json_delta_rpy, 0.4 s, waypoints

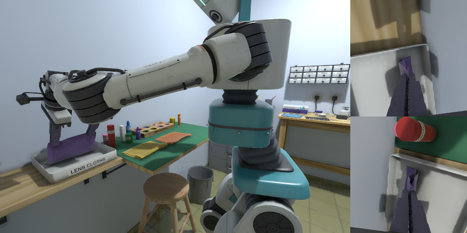R 659 68 111, 51 5 -86, -83 29 -47, 3. L 703 199 110, 45 -15 -88, 83 -28 48, 3. Base. Camera 71 628 336, 31 -93 -21, -95 -31 -1

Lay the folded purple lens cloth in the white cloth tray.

{"right": {"position": {"x": -27.2, "y": 9.9, "z": -31.5}, "rotation": {"roll": 0.5, "pitch": 1.6, "yaw": 0.0}, "grip": 0.04}, "left": {"position": {"x": -26.7, "y": 9.8, "z": -30.3}, "rotation": {"roll": 0.8, "pitch": 2.0, "yaw": -0.2}, "grip": 0.04}}
